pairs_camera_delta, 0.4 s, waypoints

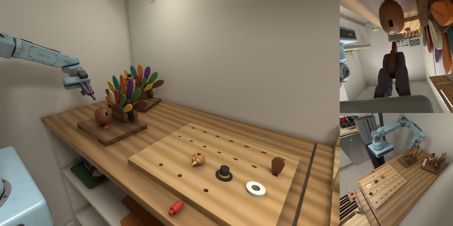R -340 -91 785, 63 71 -33, 68 -29 67, 6. Base. Camera 363, -1 -93 -38

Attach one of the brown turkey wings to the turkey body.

position x=+2 y=+34 z=+7 rotation rx=+0.0 ry=-0.2 rz=+0.1 grip=-6 | base forward=+0 left=+0 turn_left=+0.0
